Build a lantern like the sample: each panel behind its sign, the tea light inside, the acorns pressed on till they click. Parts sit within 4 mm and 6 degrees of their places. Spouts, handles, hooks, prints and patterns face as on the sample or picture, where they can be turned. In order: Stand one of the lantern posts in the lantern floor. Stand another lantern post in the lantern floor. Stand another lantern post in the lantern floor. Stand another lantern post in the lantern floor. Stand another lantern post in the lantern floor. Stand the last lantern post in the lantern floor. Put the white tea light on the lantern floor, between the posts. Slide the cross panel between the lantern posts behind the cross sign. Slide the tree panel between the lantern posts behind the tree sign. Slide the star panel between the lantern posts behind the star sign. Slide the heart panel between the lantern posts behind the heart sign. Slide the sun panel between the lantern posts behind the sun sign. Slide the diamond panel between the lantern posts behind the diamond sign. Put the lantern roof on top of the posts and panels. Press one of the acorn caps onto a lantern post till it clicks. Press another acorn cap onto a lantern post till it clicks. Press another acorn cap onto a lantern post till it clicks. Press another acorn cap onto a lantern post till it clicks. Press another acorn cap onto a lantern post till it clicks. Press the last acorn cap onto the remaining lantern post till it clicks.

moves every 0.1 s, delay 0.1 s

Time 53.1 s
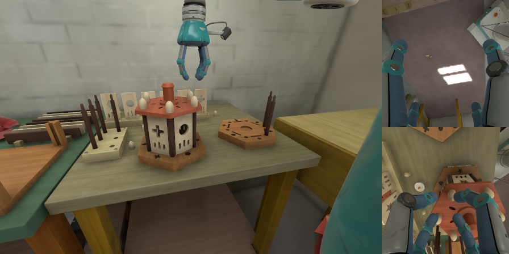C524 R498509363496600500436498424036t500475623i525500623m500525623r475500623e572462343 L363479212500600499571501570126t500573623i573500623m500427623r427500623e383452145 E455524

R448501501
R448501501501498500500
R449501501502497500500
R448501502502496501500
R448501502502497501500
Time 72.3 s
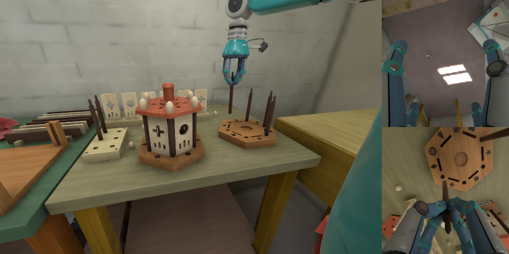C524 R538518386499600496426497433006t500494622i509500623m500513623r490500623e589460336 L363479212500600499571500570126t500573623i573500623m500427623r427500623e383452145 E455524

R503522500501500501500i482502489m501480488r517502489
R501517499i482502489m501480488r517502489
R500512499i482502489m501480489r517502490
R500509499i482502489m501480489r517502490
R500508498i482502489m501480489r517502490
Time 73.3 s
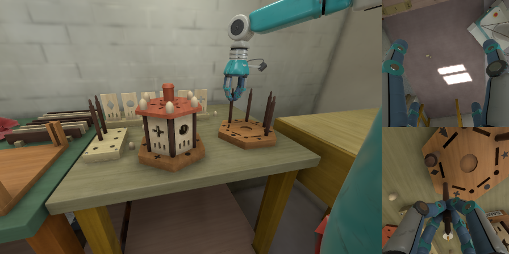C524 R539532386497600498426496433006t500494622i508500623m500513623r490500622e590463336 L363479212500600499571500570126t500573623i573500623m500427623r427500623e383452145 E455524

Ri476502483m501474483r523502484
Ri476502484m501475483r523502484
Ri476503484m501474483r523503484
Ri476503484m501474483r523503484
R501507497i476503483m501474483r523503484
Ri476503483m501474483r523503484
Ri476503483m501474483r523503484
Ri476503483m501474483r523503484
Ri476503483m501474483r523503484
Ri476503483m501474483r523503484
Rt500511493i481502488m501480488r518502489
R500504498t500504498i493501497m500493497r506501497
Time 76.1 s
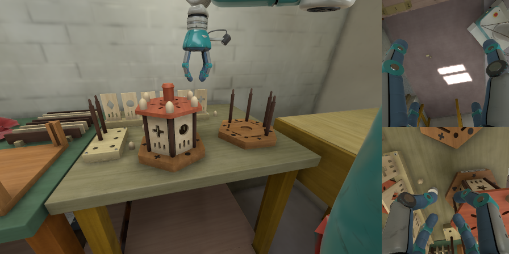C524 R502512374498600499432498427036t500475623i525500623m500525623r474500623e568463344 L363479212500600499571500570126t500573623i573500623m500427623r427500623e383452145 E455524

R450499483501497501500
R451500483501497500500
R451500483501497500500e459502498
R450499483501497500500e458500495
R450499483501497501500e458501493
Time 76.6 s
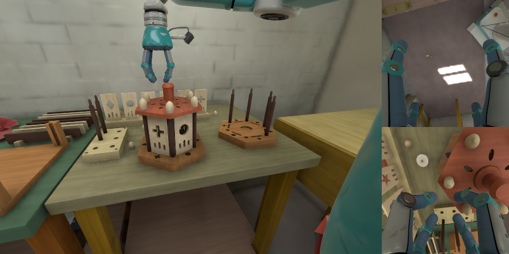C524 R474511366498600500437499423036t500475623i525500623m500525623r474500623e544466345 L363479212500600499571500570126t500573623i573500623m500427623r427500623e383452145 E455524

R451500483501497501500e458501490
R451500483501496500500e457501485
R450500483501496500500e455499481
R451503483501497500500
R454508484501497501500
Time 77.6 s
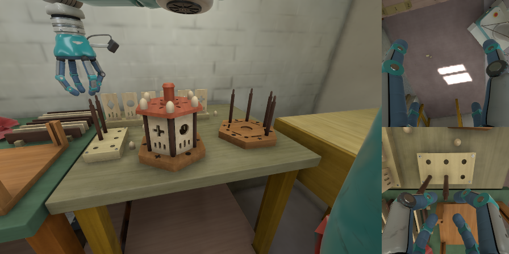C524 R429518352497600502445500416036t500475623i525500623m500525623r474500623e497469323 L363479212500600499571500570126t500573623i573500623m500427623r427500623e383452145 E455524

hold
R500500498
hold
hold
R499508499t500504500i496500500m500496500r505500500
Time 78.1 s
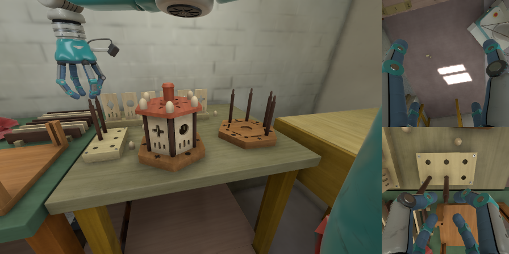C524 R429519352497600502445500416036t500475623i525500623m500525623r474500623e497469323 L363479212500600499571500570126t500573623i573500623m500427623r427500623e383452145 E455524

R500517499t500505500i495500500r506500500
R500521499t500505500i495500500m500495500r506500500
R500521500t500505500i495500500m500495500r506500500
R500518499t500505500i495500500m500495500r506500500
R500514499t500505500i495500500m500495500r506500500
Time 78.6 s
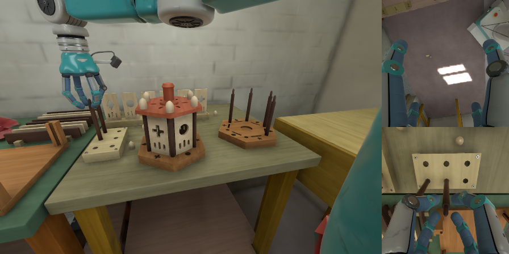C524 R430527352497600502445500416026t500481623i520500623m500520623r481500624e498474324 L363479212500600499571500570126t500573623i573500623m500427623r427500623e383452145 E455524

R499508499501499500500t500505500i495500500m500495500r506500500
Rt500505500i495500500m500495500r506500499
Rt500505500i495500500m500495500r506500499
Rt500505500i494500500m500495500r506500500
Rt500505500i494500500m500495500r505500500
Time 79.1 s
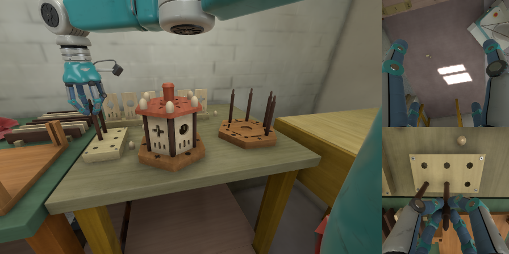C524 R430531352497600503446501416011t500489623i513500624m500513623r489500623e498476324 L363479212500600499571500570126t500573623i573500623m500427623r427500623e383452145 E455524

Rt500503498i494500497m500495497r505500497
Rt500510494i485500491m500485491r515500490
R500499499t500516489i476500483m500476484r523500483
R500491499t500517489i475500482m500475483r525500482
R500480500
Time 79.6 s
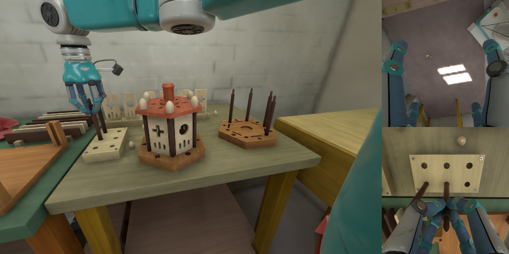C524 R430530352497600503446501416006t500491623i511500623m500511623r491500623e498476324 L363479212500600499571500570126t500573623i573500623m500427623r427500623e383452145 E455524

R505470505500501500500
R513465511499502500500
R526472521499502500500e530484524
R537482529500503500500e541490530
R544491531500503500500e547495531
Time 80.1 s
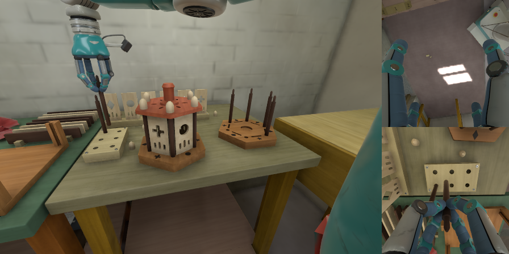C524 R438515359497600502443500417006t500492623i511500623m500511623r491500623e504468329 L363479212500600499571500570126t500573623i573500623m500427623r427500623e383452145 E455524

R546495529499503500500
R547495526499503500500
R549496522500503500500
R551496518500503500500
R552496514499503499500
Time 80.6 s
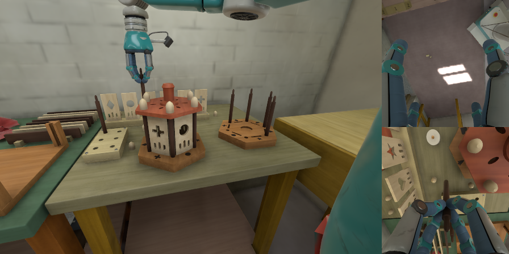C524 R465512374496600502439499421006t500492623i511500623m500511623r491500623e528467342 L363479212500600499571500570126t500573623i573500623m500427623r427500623e383452145 E455524

R553496509499504499500
R554496505499504500500e558494504
R555496500500503500500
R554496494500503500500
R553495489499503500500
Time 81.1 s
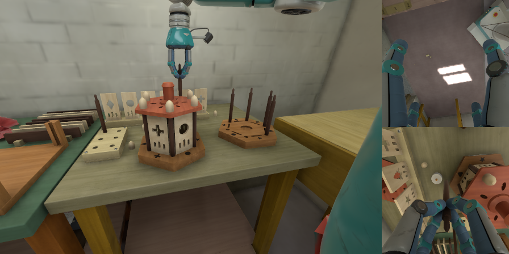C524 R494510378497600501434499425006t500492623i511500623m500511623r491500623e557464345 L363478212500600499571500570126t500573623i573500623m500427623r427500623e383452145 E455524

R552496485499503500500
R551496481499503500500
R550496477499503499500
R548497473499503499500
R546500471499503500500
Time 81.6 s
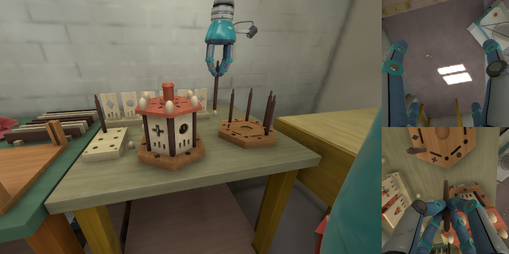C524 R523507368497600500429498429006t500492623i511500623m500511623r491500623e586457337 L363478212500600499571500570126t500573623i573500623m500427623r427500623e383452145 E455524

R543505470499503500500
R538509471500503500500
R524515480500502500500
R510519490499501500500
R502514497
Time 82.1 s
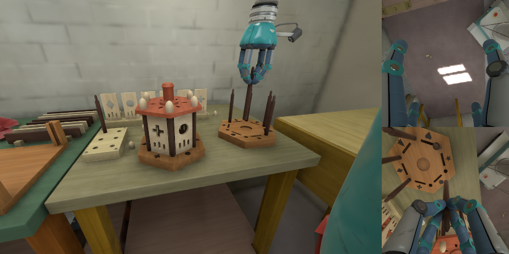C524 R542512355496600500426497433006t500492623i511500623m500511623r491500623e605446320 L363478212500600499571500570126t500573623i573500623m500427623r427500623e382452145 E455524

hold
hold
hold
hold
hold
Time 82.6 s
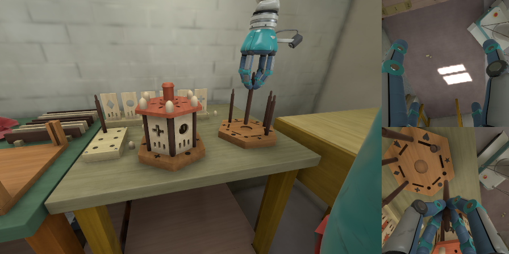C524 R542515355496600499426497433006t500492623i511500623m500511623r491500623e605447320 L363478212500600499571500570126t500573623i573500623m500427623r427500623e383452145 E455524

hold
R499501499
R498501499
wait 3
R503509499501500499500
R505518499502500498500
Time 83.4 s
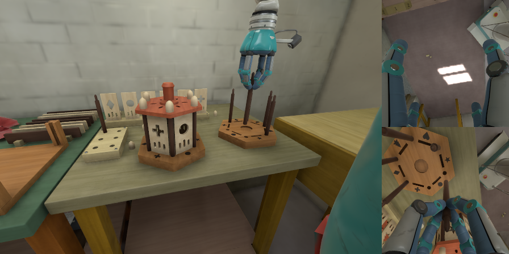C524 R542515355496600499426497433006t500492623i511500623m500511623r491500623e605447320 L363478212500600499571500570126t500573623i573500623m500427623r427500623e383452145 E455524

R504522499
R502522499
R501518499
R500511499
R499509499
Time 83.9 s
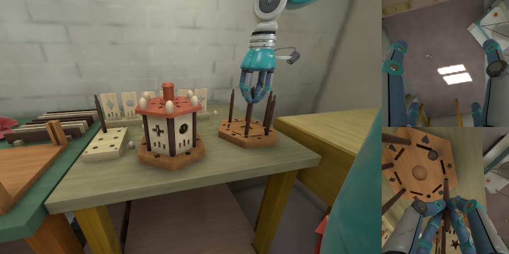C524 R544525355498600501426499433006t500492623i511500623m500511623r491500623e605448321 L363478212500600499571500570126t500573623i573500623m500427623r427500623e383452145 E455524

R499509498
R500510498500500499500
R500513498
R500516498
R500515498500500500500
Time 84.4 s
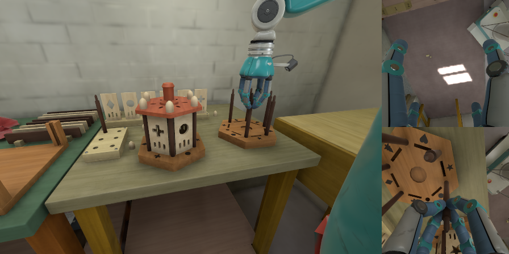C524 R544529355499600501426500433006t500492622i510500623m500511623r491500622e604450323 L363479212500600499571500570126t500573623i573500623m500427623r427500623e383452145 E455524

R500510498
hold
Rt500515490i476501483m499476483r523501483
Ri476501483m499476483r523501483
Rt500511493i481501488m499481488r518501488
R500504498t500504498i493500497m500493497r507500497
R500501499t500499500i501500500m500501500r499500500
R500500499t500498500i502500500m500502500r498500500
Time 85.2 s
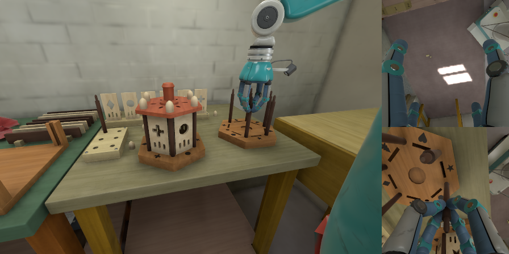C524 R544531355498600501426500433007t500491622i511500623m500511622r491500622e604450323 L363479212500600499571500570126t500573623i573500623m500427623r427500623e383452145 E455524

R500499499t500497500i503500500m500503500r497500500
R499488498t500496500i503500500m500504500r496500500
R498474498t500487500i512500500m500512500r487500500
R494462497t500486500i512500500m500512500r486500500
R487456494i510500500
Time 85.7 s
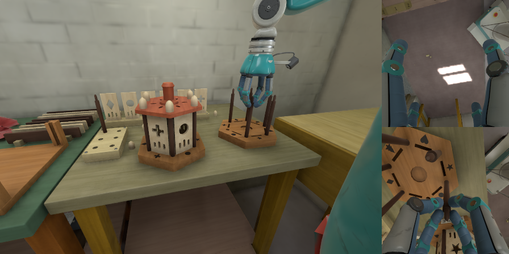C524 R544526355499600501426500433019t500485623i516500623m500517623r485500623e604448321 L363478212500600499571500570126t500573623i573500623m500427623r427500623e383452145 E455524

R474460489
R461468485
R453476483499500499500e473512527
R450482482
R449485481
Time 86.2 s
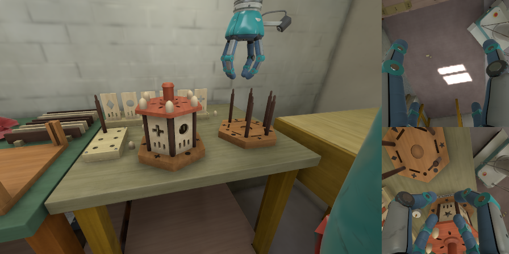C524 R528506350499600501426500433039t500474623i526500623m500526623r474500623e597451329 L363479212500600499571500570126t500573623i573500623m500427623r427500623e383452145 E455524

R449487480
R449488480500500500500
R449491480500500499500
R450495481
R454501482
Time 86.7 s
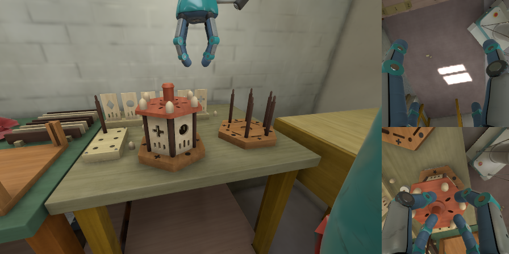C524 R501499340500600500426500433039t500474623i526500623m500526623r474500623e570457343 L363479212500600499571501570126t500573623i573500623m500427623r427500623e383452145 E455524

R469511487
R486518494e495506501
R496513497
hold
hold
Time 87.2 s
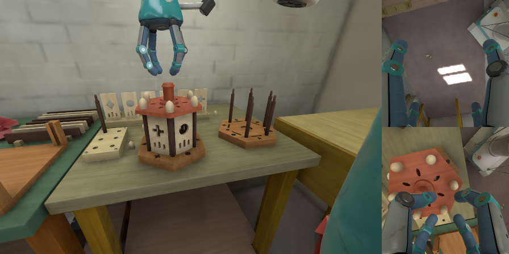C524 R486503335501600500426500433039t500474623i526500623m500526623r474500623e555460345 L363479212500600499571501570126t500573623i573500623m500427623r427500623e383452145 E455524

hold
hold
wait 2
R501500498
hold
hold
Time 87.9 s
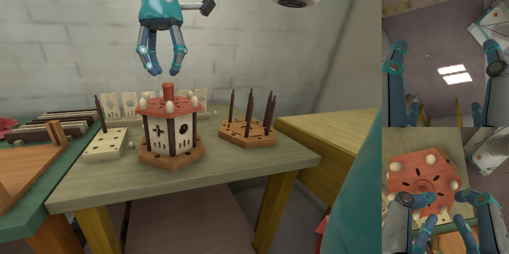C524 R487503335500600500426500433039t500474623i526500623m500526623r474500623e556460345 L363479212500600499571500570126t500573623i573500623m500427623r427500623e383452145 E455524

hold
R499501499 B500500499
B500500494
B501500487
B501500479
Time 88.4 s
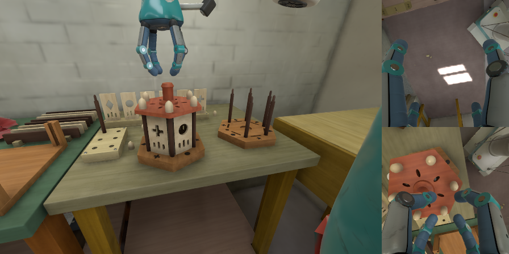C524 R487503335500600500426500433039t500474623i526500623m500526623r474500623e555460345 L363479212500600499571500570126t500573623i573500623m500427623r427500623e383452144 E455524

R501500498 L500501499 B501499473
R501500498 B501498467
B502497462
L499502500 B502496456
R499501500 B503494451
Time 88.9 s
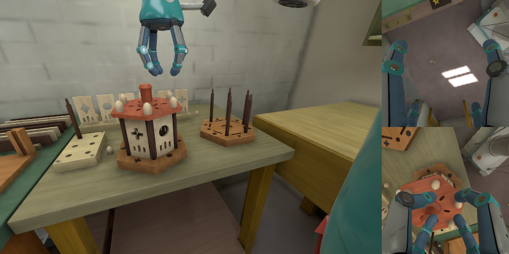C524 R487503335500600500426500433039t500474623i526500623m500526623r474500623e553460346 L363479212500600499571500570126t500573623i573500623m500427623r427500623e384452143 E455524

B503493447
B503491446
R499501499 B502489442
L499502500 B502487438
R500501499 B501485436
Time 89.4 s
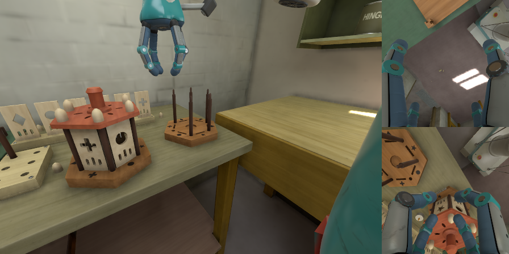C524 R487503335500600500426500433039t500474623i526500623m500526623r474500623e553460346 L363479212500600499571500570126t500573623i573500623m500427623r427500623e385452142 E455524

B501482434
B501479430
L500501500 B501477429
B501474432
B501471431
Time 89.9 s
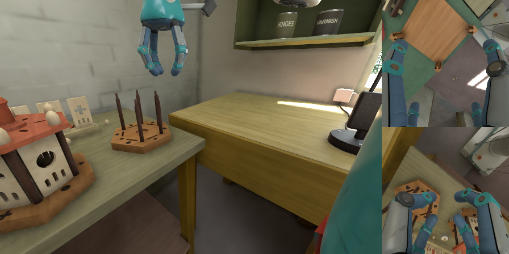C524 R487503335500600500426500433039t500474623i526500623m500526623r474500623e552460346 L363479212500600499571500570126t500573623i573500623m500427623r427500623e385452142 E455524

L499502499 B502467431
R500501500 B503465428
B505462428
B507459432
B509456435
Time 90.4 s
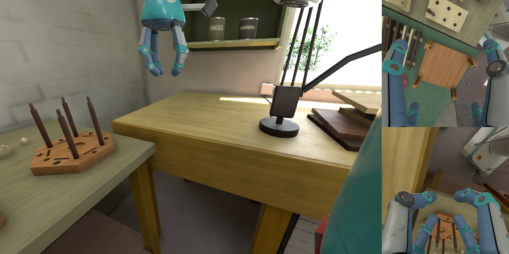C524 R487503335500600500426500433039t500474623i526500623m500526623r474500623e552460347 L363479212500600499571500570126t500573623i573500623m500427623r427500623e385452141 E455524

B511454442
L499502499 B510452445
B509450449
B509448453
B509446458
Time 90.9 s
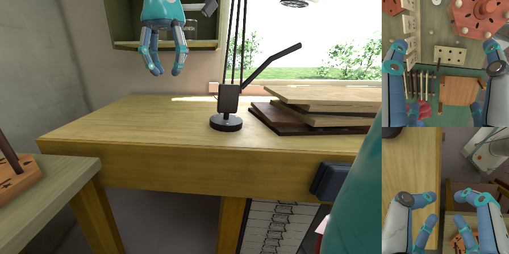C524 R487503335500600500426500433039t500474623i526500623m500526623r474500623e553460346 L363479212500600499571500570126t500573623i573500623m500427623r427500623e385452142 E455524

B508444461
B507443466
R499500499 L500501498 B506440472
B505439478
B505437479
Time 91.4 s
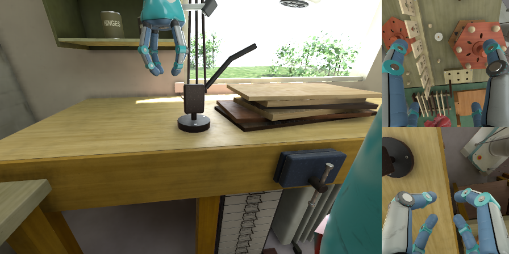C524 R488504335501600500426500433039t500474623i526500623m500526623r474500623e556460345 L364479212501600499571500570126t500573623i573500623m500427623r427500623e385451143 E455524

B505436482
B502436484
R510497493 B500436480
B501435483
B503434501
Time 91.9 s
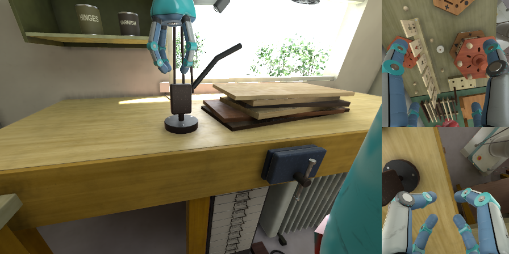C524 R492503333500600501426500433039t500474623i526500623m500526623r474500623e564459344 L368477210500600499571501570126t500573623i573500623m500427623r427500623e389450139 E455524

hold
R502497494 L503500493
hold
L501501498
hold
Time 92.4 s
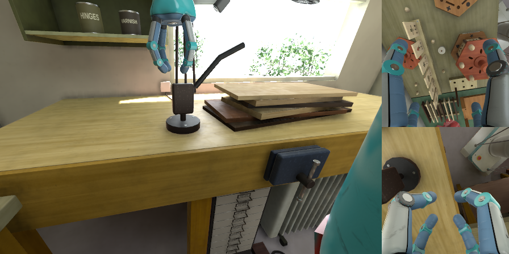C525 R492503333500600500426500433039t500474623i526500623m500526623r474500623e567458342 L368478210500600499571501570126t500573623i573500623m500427623r427500623e389449140 E455524

hold
hold
L502500500
hold
R501500497 L502502497500500500500 B500500500
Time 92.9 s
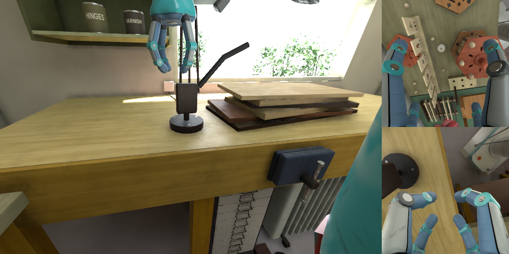C525 R492503333500600500426500433039t500474623i526500623m500526623r474500623e567458342 L368478210500600499571501570126t500573623i573500623m500427623r427500623e390449139 E455524

E507500
R500501498 L501501497 E525500
R499501498 L498502498 E552500
E583500
E611500
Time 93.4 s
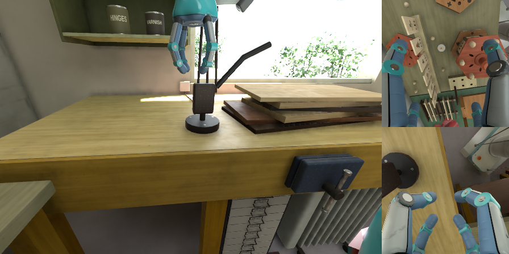C525 R507503333501600500417500444039t500474623i526500623m500526623r474500623e582458332 L368478228500600498580501560126t500573623i573500623m500427623r427500623e379449155 E462524

E634500
E651500
E661500
E663500
E657500
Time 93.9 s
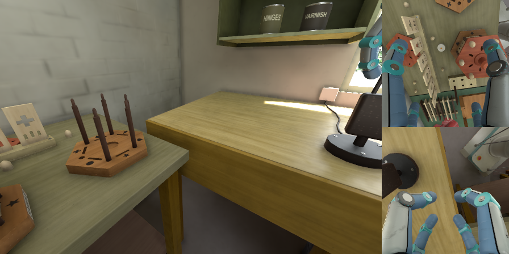C525 R579503298500600500401500517039t500474623i526500623m500526623r474500623e633458245 L406478319499600499599501488126t500573623i573500623m500427623r427500623e364449259 E506524

E644500
E624500
E598500
E567500
hold
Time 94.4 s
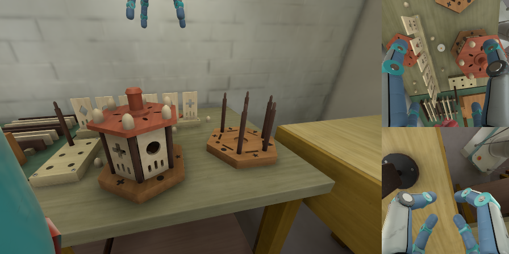C525 R607503229500600500436500577039t500474623i526500623m500526623r474500623e613458154 L489478357498600500568501426126t500573623i573500623m500427623r427500623e418449339 E547524

hold
hold
hold
hold
hold
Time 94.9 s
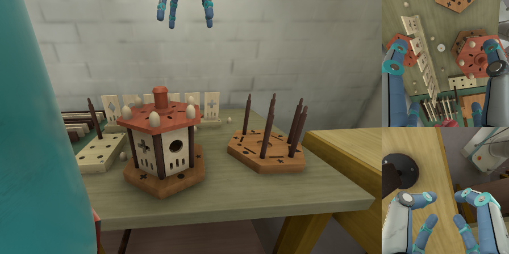C525 R607503220500600500443500582039t500474623i526500623m500526623r474500623e607458144 L500478358498600500561501421126t500573623i573500623m500427623r427500623e428450346 E552524

hold
L488505498t500493500i493500500m500507500r507500500
L477509497500499500500t500488500i488500500m500512500r512500500
L466513496499497500500t500489500i489500500m500511500r511500500
L459517495499497500500t500491500i489500500m500511500r511500500
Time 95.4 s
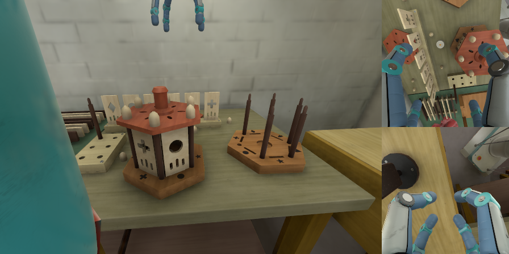C525 R607503220500600500443500582039t500474623i526500623m500526623r474500623e607458144 L494481357498600500562501422114t500564623i564500624m500436624r436500624e423449344 E552524

L454519496499497500500t500494500i489500500m500511500r511500500
L452519496499497500500t500495500i489500500m500511500r511500500
L452519495499497500500t500495500i489500500m500511500r511500500
L452520495499497501500t500494500i489500500m500511500r511500500
L452519496499497501500t500493500i489500500m500511500r511500500
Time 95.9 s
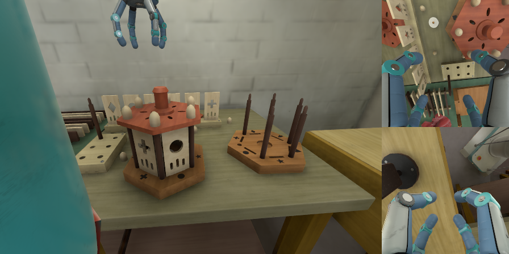C524 R607503220500600500443500582039t500474623i526500623m500526623r474500623e607458145 L470491355497600498567500425089t500554624i548500624m500452624r452500624e400443329 E552524

L452519496500497501500t500492500i488500500m500511500r511500500
L452519496500497501500t500491500i488500500m500512500r512500500
L452519496499497500500t500491500i488500500m500512500r512500500e493498488
L453522496499497500500t500489500i489500500m500512500r512500500e495500492
L455525496499497501500t500488500i494500500m500506500r506500500e498500496
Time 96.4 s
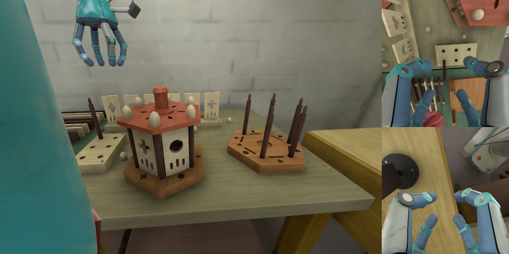C524 R607503220500600500443500582039t500474623i526500623m500526623r474500623e607458145 L445501353497600496571500430060t500541624i532500624m500468624r468500624e386436308 E552524

L461529497499497502500t500487499i495500499m500505499r505500499
L469531498499497501500t500496499i494500498m500506498r506500498
L481529499t500491497i483500494m500517494r517500494
L491523500t500499500i498500500m500502500r502500500
L497513500t500492498i492500497m500508497r508500497
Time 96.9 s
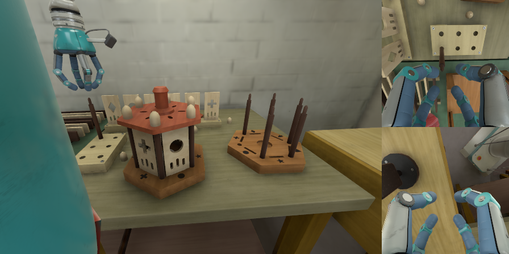C524 R607503220500600500443500582039t500474623i526500623m500526623r474500623e607458145 L429516352496600495574500433032t500527622i518500621m500482621r482500621e383434299 E552524

Lt500500502i508500503m500492503r492500503
Lt500499501
hold
hold
hold
